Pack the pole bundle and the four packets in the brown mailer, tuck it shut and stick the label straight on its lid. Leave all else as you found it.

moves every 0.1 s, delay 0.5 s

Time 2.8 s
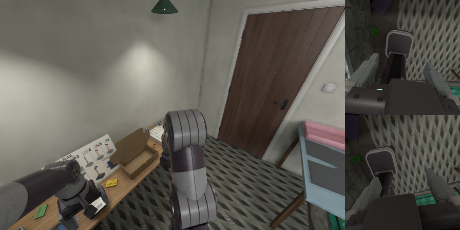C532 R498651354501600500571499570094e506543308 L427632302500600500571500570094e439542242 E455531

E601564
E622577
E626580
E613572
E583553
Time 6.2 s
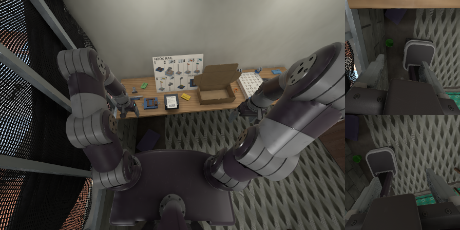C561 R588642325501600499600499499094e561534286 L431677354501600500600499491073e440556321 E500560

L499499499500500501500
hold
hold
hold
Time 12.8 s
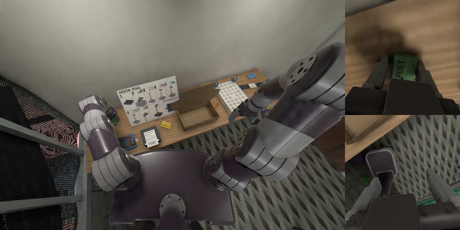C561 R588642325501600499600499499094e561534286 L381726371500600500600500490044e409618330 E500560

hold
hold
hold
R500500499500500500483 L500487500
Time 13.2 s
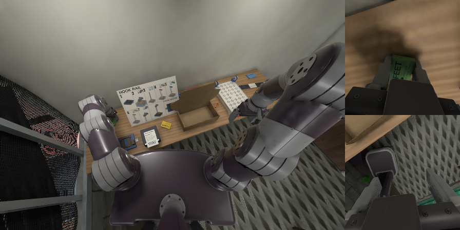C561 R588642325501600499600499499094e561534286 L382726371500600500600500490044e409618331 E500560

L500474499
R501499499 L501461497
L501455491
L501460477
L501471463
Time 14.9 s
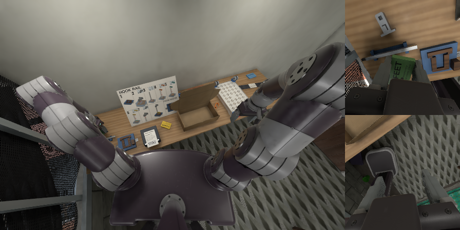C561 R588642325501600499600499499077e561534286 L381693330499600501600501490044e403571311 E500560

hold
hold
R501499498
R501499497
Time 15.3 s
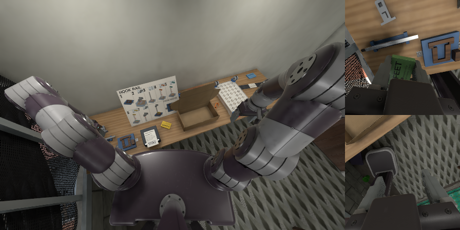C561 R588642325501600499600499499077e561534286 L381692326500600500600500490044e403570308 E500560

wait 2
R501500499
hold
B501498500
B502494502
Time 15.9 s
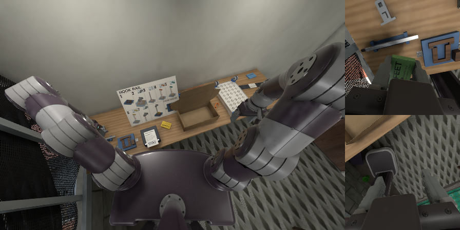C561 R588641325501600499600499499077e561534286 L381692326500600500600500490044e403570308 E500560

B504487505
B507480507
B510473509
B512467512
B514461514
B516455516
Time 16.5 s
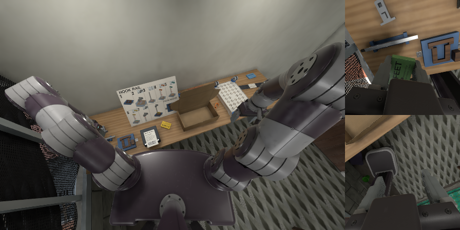C561 R588641325501600499600499499077e562534286 L382692326500600500600500490044e403570309 E500560

B518449518
B520444519
B522441520
B523438522
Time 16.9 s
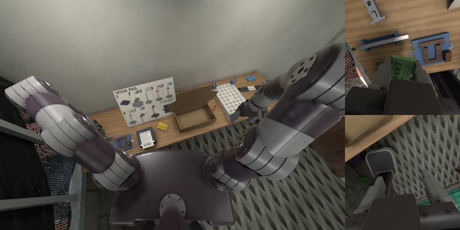C561 R588641325501600499600499499077e562534286 L382692326500600500600500490044e403569309 E500560

B524435524
B525433524
B526431524
B526429525
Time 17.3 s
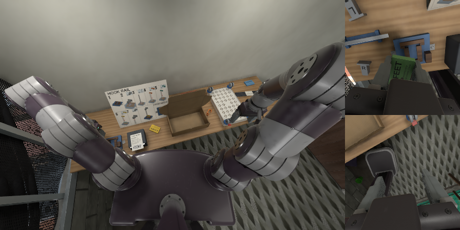C561 R588641325501600499600499499077e565534288 L382692326500600500600500490044e406570309 E500560

B526429525
B526430524
B525432524
B524434523
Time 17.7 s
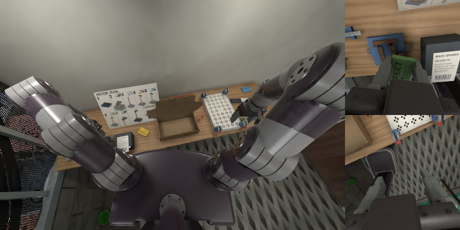C561 R588641325501600499600499499077e565534288 L382692326500600500600500490044e406570309 E500560

B523437522
B522440521
B521444520
B519448518
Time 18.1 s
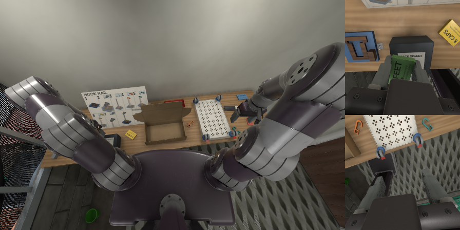C561 R588642325501600499600499499077e561534286 L381692326500600500600500490044e402570309 E500560

B517454516
B515459515
B512465513
B510472510
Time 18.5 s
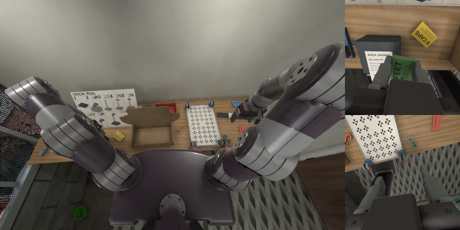C561 R588642325501600499600499499077e560534286 L381692326500600500600500490044e402570308 E500560

B508479507
B505486505
B502492503
hold
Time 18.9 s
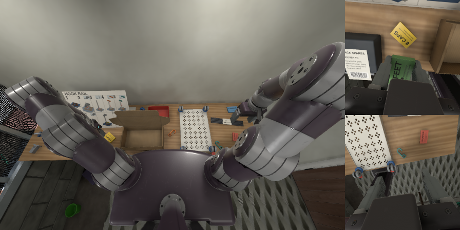C561 R588642324501600499600499499077e562534286 L381691326499600500600501490044e403570308 E500560

hold
hold
hold
hold
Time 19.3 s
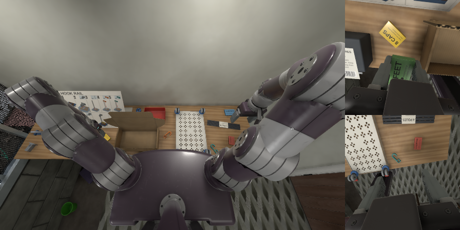C561 R587642324500600499600500499077e560534285 L381691326499600500600501490044e402570308 E500560

hold
hold
hold
R502510503500494500500
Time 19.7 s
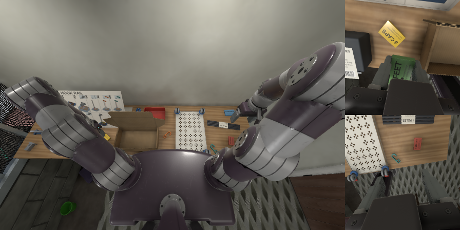C561 R588641325501600499600499499077e561534286 L382692326500600500600500490044e403570309 E500560

R504522509500487500500
R507534514500480500500
R508542518500476500500
R508546519501474500500
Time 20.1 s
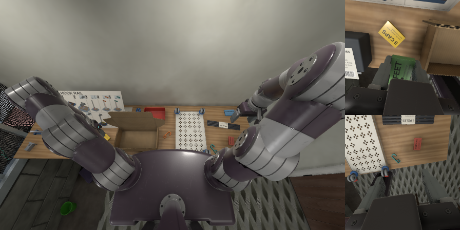C561 R588642325501600499600499499077e561534286 L381692326500600500600500490044e402570308 E500560

R508546519501473500500
R508546519501472500500
R508546519501472500500
R508547519501472499500
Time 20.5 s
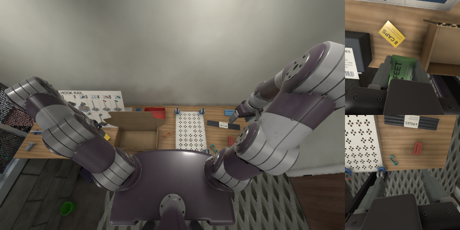C561 R590652329501600499598500521077e568541298 L381692326500600500600500490044e403570308 E500560

R508547520502472499500
R508547520502473500500
R508546519501473500500
R508545519501473500500
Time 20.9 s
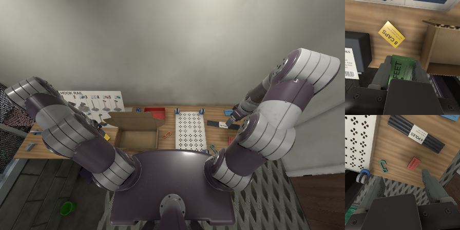C561 R592669337500600499585501552077e574551309 L381692326500600500600500490044e402570308 E500560

R507543519501474500500
R506535515502479499500
R505525510502484499500
R503513505
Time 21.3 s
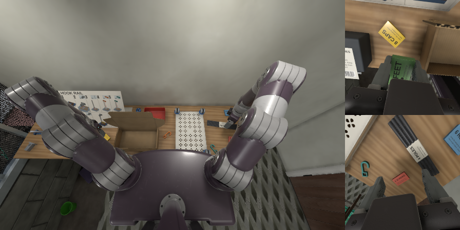C561 R596692346500600499554501584077e582574324 L381692326500600500600500490044e402570308 E500560

R501504501501497500500
hold
hold
R500499500
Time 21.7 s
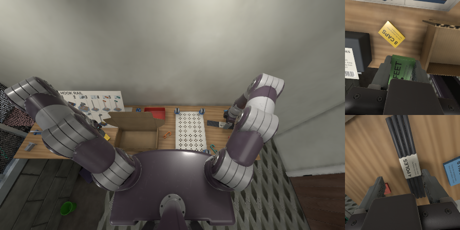C561 R599709353500600499523501597077e584589329 L381692326500600500600500490044e402570308 E500560

hold
R500499500
R500499501
hold
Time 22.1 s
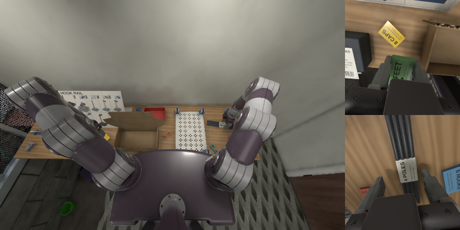C561 R599711354500600500518500598077e584590329 L381692326500600500600500490044e402570308 E500560

hold
R500499499
hold
R502504500
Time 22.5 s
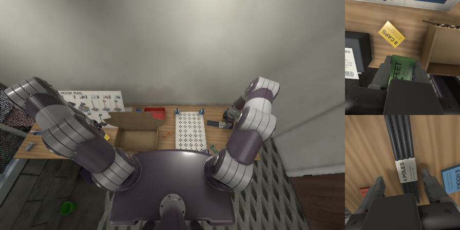C561 R599711355500600500518500598077e584590329 L381692326500600500600500490044e402570308 E500560

R505512503
R507519505500499500500
R506523504
R504522501
R502520499
R500514499
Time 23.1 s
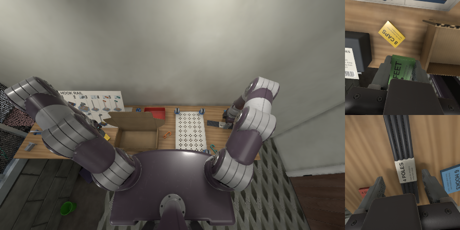C561 R600711355500600500518500598077e584591330 L381692326500600500600500490044e402570308 E500560

R500506500
R500501500
hold
R500499499500500500460
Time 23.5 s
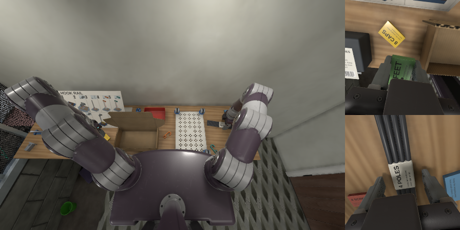C561 R602721357500600500517501599077e586601331 L381692326500600500600500490044e402570308 E500560

R500499499500500500460
R501499499500500500460
R501499499500500500460
R500499499500500500490
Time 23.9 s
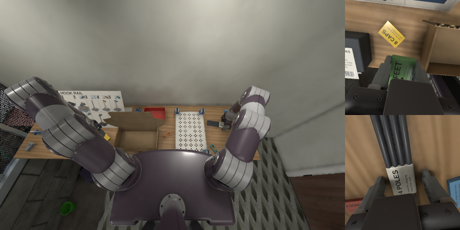C561 R602725357500600500517500599077e586605331 L381692326500600500600500490044e402570308 E500560

R500499499500500500490
R500499499500500500490
hold
hold
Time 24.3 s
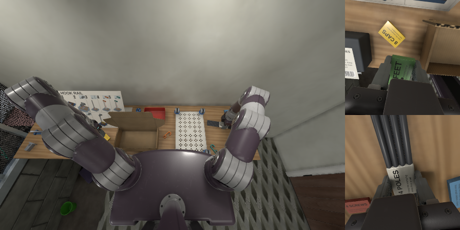C561 R602724357500600500517500599048e586604331 L381692326500600500600500490044e402570308 E500560

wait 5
R500499498
hold
hold
hold
R500486500
R499471499
R494459497
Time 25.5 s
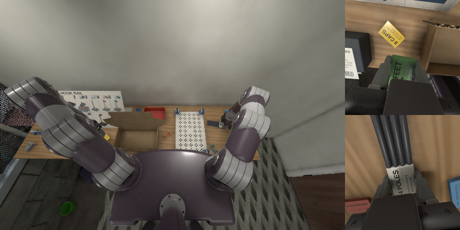C561 R602724357500600500517500598048e586604331 L381692326500600500600500490044e402570308 E500560

R486456494500499500500
R471468489
R457483484499499500500
R449492482
R447494481499498501500
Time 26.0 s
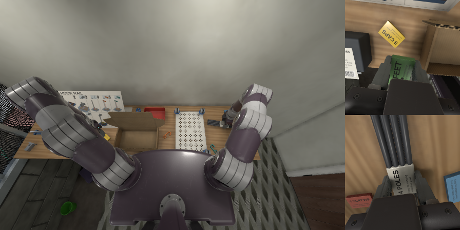C561 R601717356500600500517500598048e585594330 L381692326500600500600500490044e402570308 E500560

R447495480
R448495481500499501500
R448495481500499501500
R448495480499498501500
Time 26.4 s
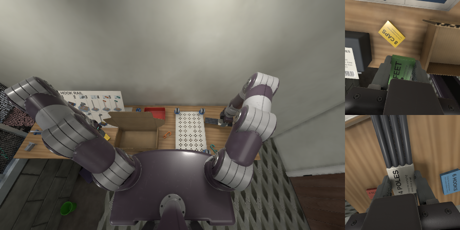C561 R591706353501600501516499599048e578584330 L381692326500600500600500490044e402570308 E500560

R448495481499498500500
R448495482
R449494482500499500500
R449494483500498501500
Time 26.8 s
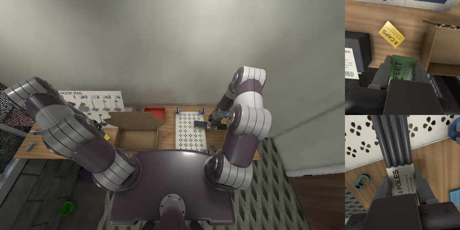C561 R566703345501600501514499599048e560578332 L381692326500600500600500490044e403570308 E500560

R448494483
R448494483499498501500
R448493483
R448493484499498501500
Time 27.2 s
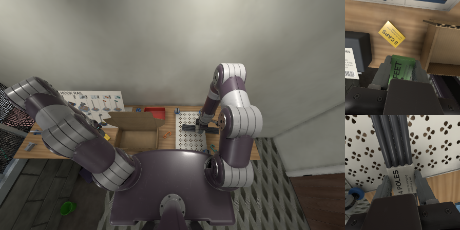C561 R546702339501600500512500599048e546576332 L381692326500600500600500490044e403570308 E500560

R447494484
R447494485
R446494486500498501500
R445495488
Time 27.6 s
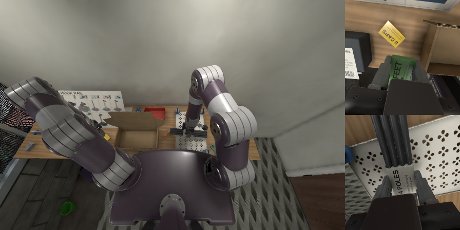C561 R522700331501600500510500600048e521573323 L382692326500600500600500490044e403570308 E500560

R444496491500498500500
R444498495
R445501498500499501500
R445503501499498501500
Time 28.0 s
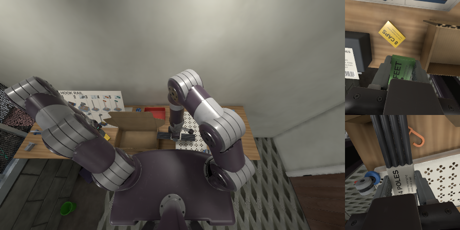C561 R500698324500600500508500600048e504572315 L382692326500600500600500490044e403570308 E500560

R446503505
R446504507500498501500
R445505508
R448505507500499502500
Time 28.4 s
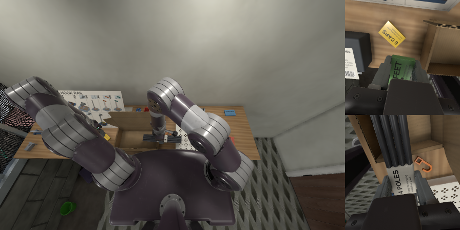C561 R480697322501600500506500600048e494573309 L382692326500600500600500490044e403570308 E500560

R457503506500499502500
R469502504
R483501502
hold
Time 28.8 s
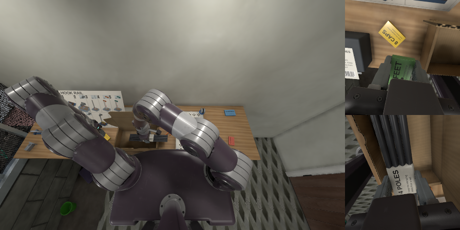C561 R455699325501600500503500600048e483584304 L382692326500600500600500490044e403569308 E500560

hold
hold
R501508504500499500500
R500519508
